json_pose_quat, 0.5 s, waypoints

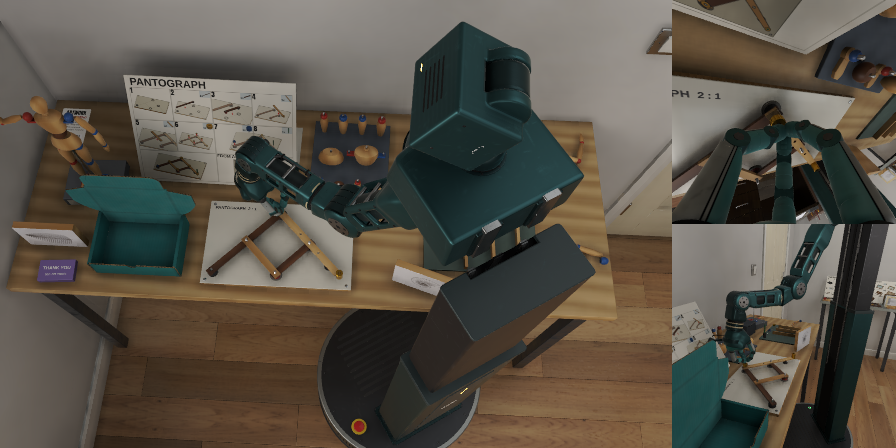R 436 157 869, -32 -30 -90, -65 -62 44, 0, tips 0 -5 150, 8 4 152, -8 5 152. Base. Camera -245 355 2328, 36 -19 -92, -48 -88 0
{"arm": {"position": [0.436, 0.157, 0.869], "rotation": [0.205, 0.895, -0.385, -0.090], "gripper": 0.000, "thumb": [0.000, -0.005, 0.150], "index": [0.008, 0.004, 0.152], "middle": [-0.008, 0.005, 0.152]}, "base": [0.000, 0.000, 0.000]}

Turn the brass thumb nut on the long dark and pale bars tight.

{"arm": {"position": [0.433, 0.158, 0.870], "rotation": [0.222, 0.964, 0.143, 0.034], "thumb": [0.000, -0.005, 0.152], "index": [0.004, 0.002, 0.152], "middle": [-0.005, 0.003, 0.152]}}
